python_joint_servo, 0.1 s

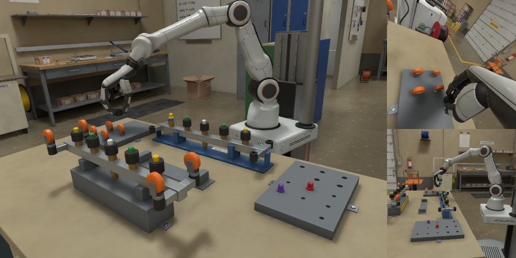R joints 27 16 95 -11 37 -8, 663 -289 103, 0 -1 -100, 88 -47 0, 22, tips 21 46 176, 34 89 178, 8 89 177, -14 58 81, -31 58 74. Torso joints 404. Base. Camera 1085 815 402, -56 -76 -33, -79 61 -5
arm.servo_j([0.472, 0.280, 1.652, -0.199, 0.653, -0.135])
arm.gripper.move(0.022)
arm.move_thumb(0.021, 0.046, 0.176)
arm.move_index(0.034, 0.089, 0.178)
arm.move_middle(0.008, 0.089, 0.177)
arm.move_ring(-0.014, 0.058, 0.081)
arm.move_little(-0.031, 0.058, 0.074)
torso.move(0.404)
base.move(0.000, 0.000, 0.000)

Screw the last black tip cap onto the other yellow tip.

arm.servo_j([0.493, 0.248, 1.663, 0.004, 0.700, -0.476])
arm.gripper.move(0.007)
arm.move_thumb(0.024, 0.069, 0.169)
arm.move_index(0.032, 0.078, 0.174)
arm.move_middle(0.009, 0.077, 0.173)
arm.move_ring(-0.015, 0.060, 0.080)
arm.move_little(-0.030, 0.059, 0.072)
